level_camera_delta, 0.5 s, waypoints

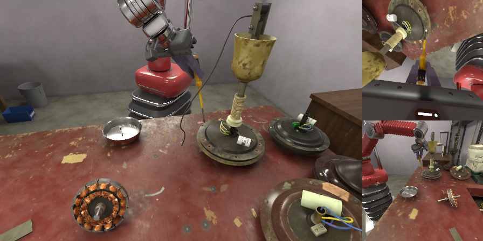R 61 224 610, 57 73 37, -74 27 61, 23. Camera 479, 2 57 82, 100 -4 0

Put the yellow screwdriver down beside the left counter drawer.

R492501510519525510477
